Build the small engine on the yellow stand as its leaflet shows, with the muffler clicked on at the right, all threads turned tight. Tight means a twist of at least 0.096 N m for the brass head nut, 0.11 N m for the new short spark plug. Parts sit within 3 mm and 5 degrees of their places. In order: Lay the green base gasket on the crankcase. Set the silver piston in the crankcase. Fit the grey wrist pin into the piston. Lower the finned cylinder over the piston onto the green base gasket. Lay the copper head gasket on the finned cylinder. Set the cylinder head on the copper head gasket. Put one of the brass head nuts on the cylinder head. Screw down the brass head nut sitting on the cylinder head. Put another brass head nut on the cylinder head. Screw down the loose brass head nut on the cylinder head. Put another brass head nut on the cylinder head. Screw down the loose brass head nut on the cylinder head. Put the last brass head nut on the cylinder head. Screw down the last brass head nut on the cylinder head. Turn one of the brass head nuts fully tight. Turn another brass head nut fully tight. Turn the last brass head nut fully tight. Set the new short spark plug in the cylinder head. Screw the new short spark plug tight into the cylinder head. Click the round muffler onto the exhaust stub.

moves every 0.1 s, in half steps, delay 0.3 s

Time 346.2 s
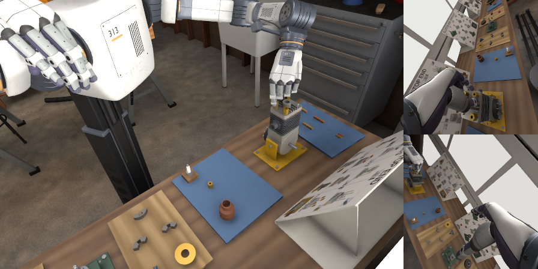C541 R440543342500600500591500458096t515488623i521606624m504606625r487607622l472604602e346534334 L543611406500600501521499598010t516470625i516436626m507455563r491459557l478459552e531580505

L500502500500390500500m500500502r500500502l501501505
L500504500500386498500m500500502r500500502
L498506500500390498500r500500502
L500504498500430498500m499500502r500500502l500500501e505496454
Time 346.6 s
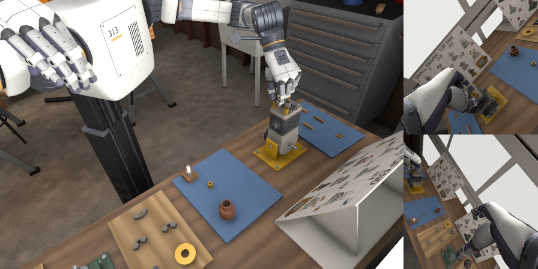C541 R440543342500600500591500458096t515488623i521606624m504606625r487607622l472604602e346533334 L542611406499600500441499581009t515470625i516436626m507457570r490460563l479461558e530584507

L500502500502470500500m499500502r500500502l500500501
Lm500500502r500500502
L500502502m500500502
Lt500494500i500506500
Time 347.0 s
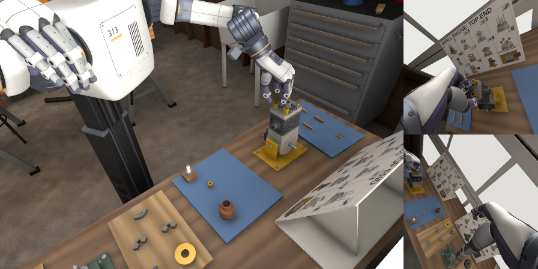C541 R440543341500600500591500458096t515488623i521606624m504606625r487607622l472604602e346533334 L542612406500600500413500550009t515470625i516436626m506457572r490460565l479461559e530584499

L500504500500502500500
L500506500t500494500i500507500
L500506500502502500500t500498499i500503499
L502504500502504500500t500493497i501508497m500500499r500500499l500500499
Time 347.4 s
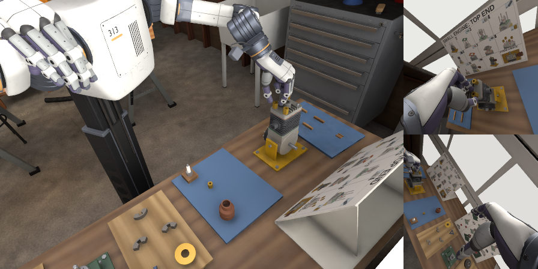C541 R440543341500600500591500458096t515488623i521606624m504606625r487607622l472604602e346533334 L542612406500600500414500550003t515466625i516440626m506457574r490460566l479461560e530585499

L502502500500506500500t501488496i502513495m500500497r500500497l500500497
L500502500500514500500t502484495i503516494l501500497
L500502500500550502500m500500497r500500497
L500502500500590502500m500500497r500500497l501499498
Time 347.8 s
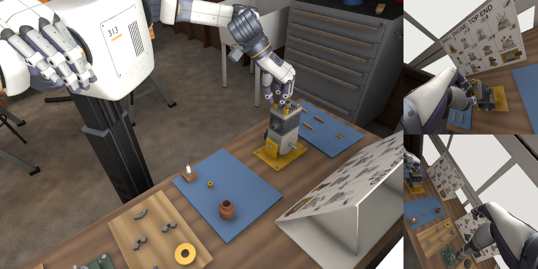C541 R440543341500600500591500458096t515488623i521606624m504606625r487607622l472604602e346534334 L543613406500600501415500553002t515466624i516442626m506457572r490460564l478461558e530585499

L500500502498608502500m500500497l501500498e497488552
L500500500498608500500m500500497r500500497l500500498e501480532
L500500500498604500500m500500497l500500498
L500500500498602502500m500500497r500499497l500500498
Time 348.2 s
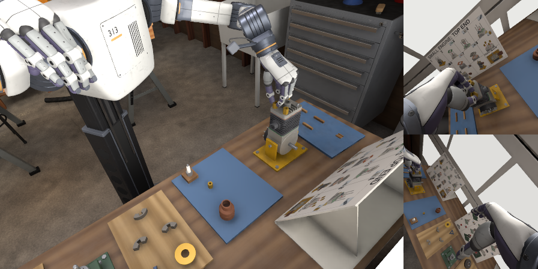C541 R440543342500600500591500458096t515488623i521606624m504606625r487607622l472604602e346534333 L542613406500600501452499588001t515465624i516441626m506456569r490460561l479460555e530583507

L500502500500602502500
L500502498500608502500m500500497r500499498l500499498
L500500498500616500500
L500500500498618500500e507478402
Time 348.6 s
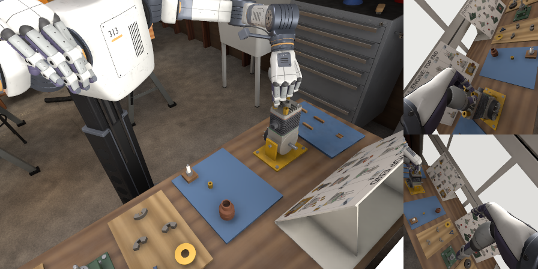C541 R440543341500600500591500458096t515488623i521606624m504606625r487607622l472604602e346534334 L542613406500600501522499597001t515465624i516441626m506456566r490459558l479460553e531582505

L500500500498592502500m500499499r499499499l500499499
L500500500500548502500
L500500500500514500500
L500500500500502498500r500498499
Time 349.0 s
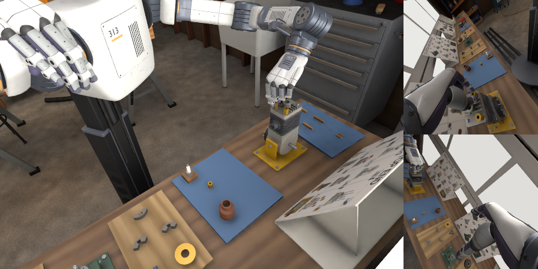C541 R440543341500600500591500458096t515488623i521606624m504606625r487607622l472604602e346533334 L543613406499600500583500555001t516465624i516441626m506456563r490459557l478459551e532579488

hold
hold
hold
hold
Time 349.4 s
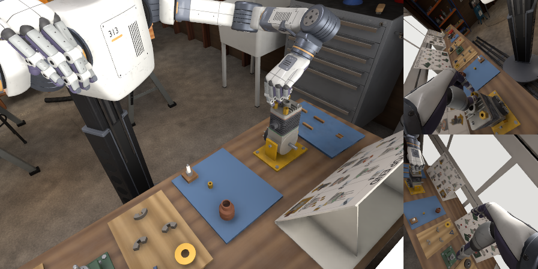C541 R440543342500600500591500458096t515488623i521606624m504606625r487607622l472604602e346534334 L543613406500600501587500550002t516465624i516441626m506455563r490457556l478458551e532579485

L500498500500496500500t501488496i502512496
L498498500500484500500t500495499i500505499
L500494500500448500500t500501500i500499500e503502552
Re496496506 L500492500500410498500t500503500i499497500
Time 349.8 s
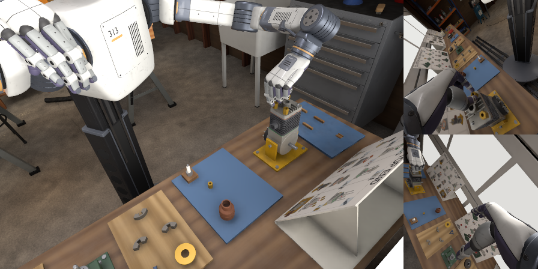C541 R440543342500600500591500458096t515488623i521606624m504606625r487607622l472604602e346534334 L543613406500600501586500551002t516465624i516441626m506455563r490457556l478458551e532579486

L500492502500390498500t501504500i500495500
L498494502500388498500
L500496502498392500500t500502500i500498500m500500502r500501502l500501501
L500500498498398500500m500501505r500504504l501502505e493500548
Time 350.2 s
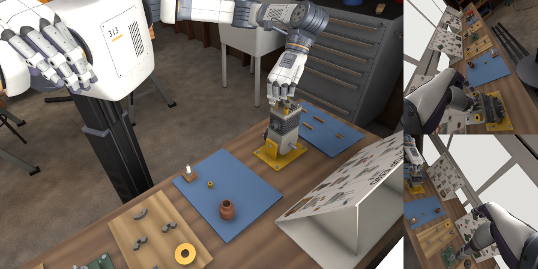C541 R440543342500600500591500458096t515488623i521606624m504606625r487607622l472604602e346533334 L543611406500600502540498592008t516469625i516437626m506455563r490457556l478458551e532579500

L500502498500396500500i499500500m500501504r500501505l500501504e492522518
L498502498500396500500m500501507r500501503l500501503
L498502500500392500500r500499504l500501504
L500504500500388498500m500500505l501501504
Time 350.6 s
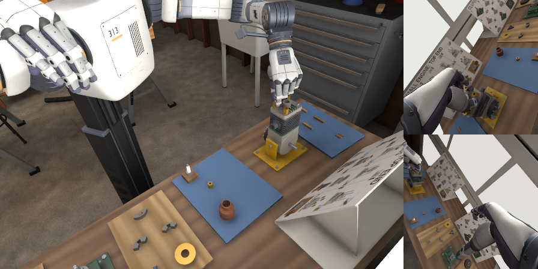C541 R440543341500600500591500458096t515488623i521606624m504606625r487607622l472604602e346533334 L542611406500600501468499595009t516470625i516436626m506456567r490459560l478460555e530580509

L500504500500404498500t499500500r500499503
L500504498500446498500m500499502r500500502
Ll500500501
Lr500501501
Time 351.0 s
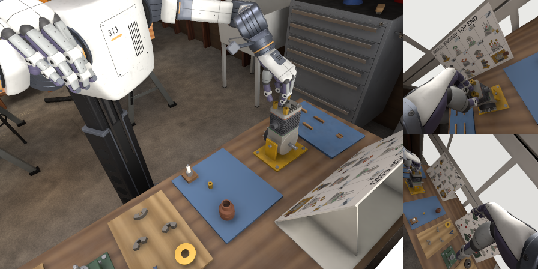C541 R440543341500600500591500458096t515488623i521606624m504606625r487607622l472604602e346533334 L542612406500600500415500552009t515470625i515436626m507457573r490458564l479461559e531583501

Lr500501501
hold
Lt500494500i500507500
L502502502
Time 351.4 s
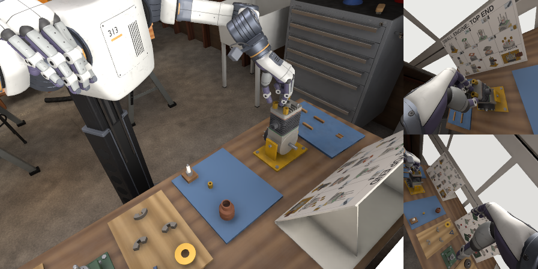C541 R440543342500600500591500458096t515488623i521606624m504606625r487607622l472604602e346533334 L542612406500600500414500550009t515470625i515436626m507456574r490459565l478461560e531583499

L502504502t500494499i501508499
L500504500500502500500t500498500i501505499
L500504500t501489497i502513496m500500499r500500499l501500499
L500504500500506500500t502479492i504523491m500500497r500500497l501500497
L500502500500512502500t503471487i506530485
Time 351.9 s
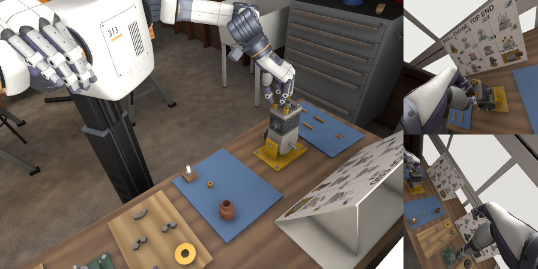C541 R440543341500600500591500458096t515488623i521606624m504606625r487607622l472604602e346533334 L542612406500600500414500551003t515466625i516441626m507456574r490459566l478461560e531583499

L500502500502544502500m500500497r500500497l501500497
L500504500502582502500i506530485m500500497r500500497l501499497
L500502500500602502500m500500497
L500502502498602502500m500500497r500500497l500500498
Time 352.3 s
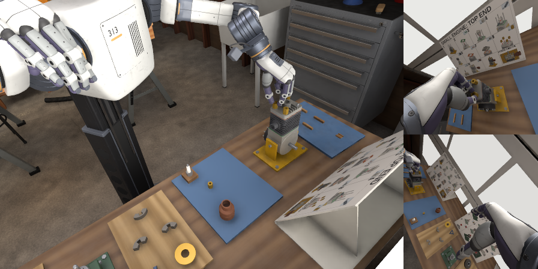C541 R440543341500600500591500458096t515488623i521606624m504606625r487607622l472604602e346533334 L542612406500600501418499557000t515464624i516442626m507456571r490460563l479461557e531583502

L502502500496582500500m500500497l500500498
L500502500498558500500t504472488m500500497r500499497
L500502500498542500500
L500502500500536502500m500500497l500499499
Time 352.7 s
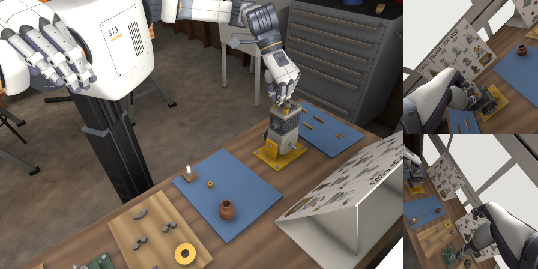C541 R440543342500600500591500458096t515488623i521606624m504606625r487607622l472604602e346533334 L542612406500600501471499596000t515464624i516442626m507456568r490460559l479461554e530582509

L500502500500536502500r499499499
L498502500500536500500e504494486
L498502500500536500500
L498502500500536500500t501471488m500499499r500499499l500499499
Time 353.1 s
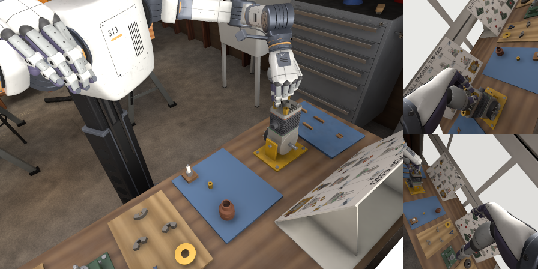C541 R440543341500600500591500458096t515488623i521606624m504606625r487607622l472604602e346533334 L543612406500600501504499600001t517465624i516442626m507456564r490459557l479460552e530583507

L498502500500536502500
L498502502500534502500t499472488r500499499
L498502502500524500500
L498502502500512500500
